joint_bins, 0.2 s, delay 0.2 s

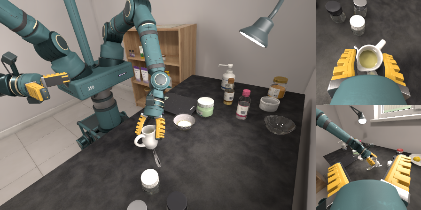R joints 48 20 -1 131 85 73 12, 443 -319 291, 75 65 -9, 66 -75 5, 87. L joints -20 73 -4 76 69 22 63, 646 -181 85, 25 -68 -69, -94 -34 0, 48. Torso joints 114. Camera 959 -457 459, -58 62 -52, 77 63 -10

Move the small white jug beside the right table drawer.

128 128 128 128 128 128 128 254 121 134 131 126 122 132 126 111 128
